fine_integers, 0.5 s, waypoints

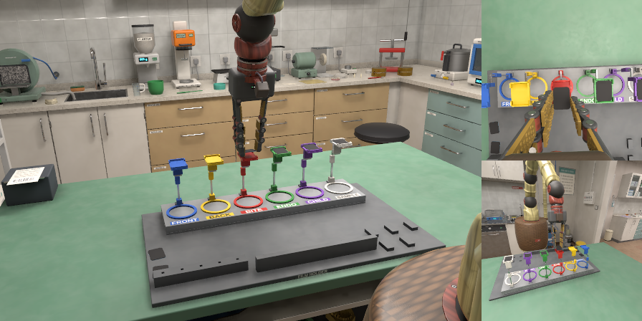R 700 -38 195, 21 -5 -98, -20 -98 0, 30. Base. Camera -114 394 483, 84 -42 -34, -46 -89 -3
70018,-3800,19457,30823,-3149,3272,2993,0,0,0

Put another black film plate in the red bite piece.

70151,-3783,19046,30814,-3155,3265,2630,18,-5,0
